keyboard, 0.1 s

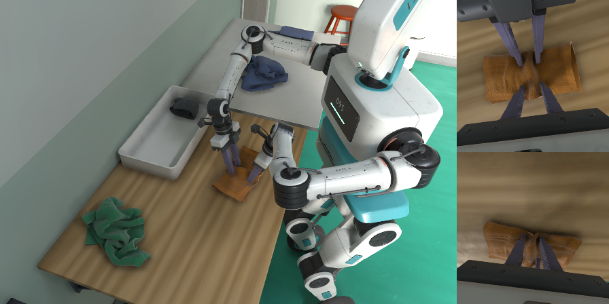R 51 988 920, 25 96 -15, 50 0 86, 36. L 122 988 879, -27 95 15, 50 0 86, 42. Base. Camera 1788, 2 70 71, 100 -3 0

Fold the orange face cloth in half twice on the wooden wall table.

R> d1 f1 w2 x7 L> f1 w1 x10
